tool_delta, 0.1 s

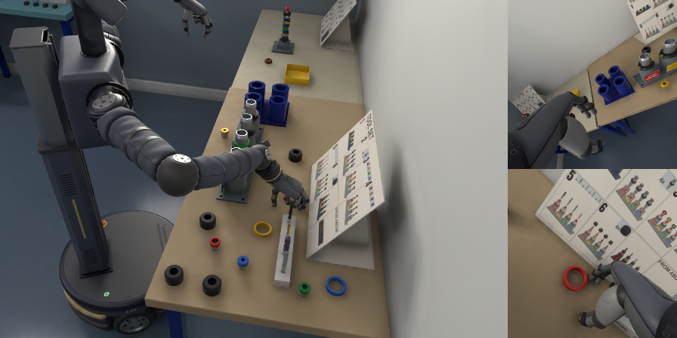R 161 921 922, -1 100 0, 100 1 -3, 63, tips 15 8 125, 24 85 125, 6 86 126, -10 40 66, -21 40 59. L -184 634 1550, 0 100 0, -100 0 -5, 46, tips 15 -16 124, 24 -77 125, 6 -78 125, -10 -40 66, -21 -39 59. Base. Camera 937, 4 65 76, 100 -6 0

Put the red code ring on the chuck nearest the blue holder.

R501500500500500500501t500500500i500500500m500500500r500500499l500500500 L500500500500500500501t500500500i500500500m500500500r500500500l501500500
